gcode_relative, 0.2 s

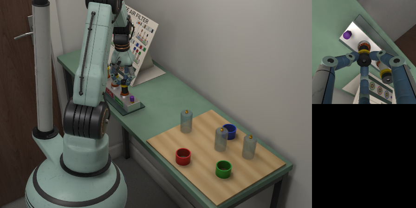R 301 330 967, 0 -1 -100, -23 97 -1, 23, tips 0 -19 147, 18 10 147, -15 10 146. Base. Camera -465 -1045 1991, 45 67 -59, 83 -56 -1

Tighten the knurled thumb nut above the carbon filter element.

G91 G1 X0.0 Y0.0 Z0.0 A-0.1 B-0.3 C-23.2 S8.4
M100 (thumb) 0.0 1.8 -1.3
M100 (index) -2.8 -2.0 -2.1
M100 (middle) 2.6 -1.5 -1.8
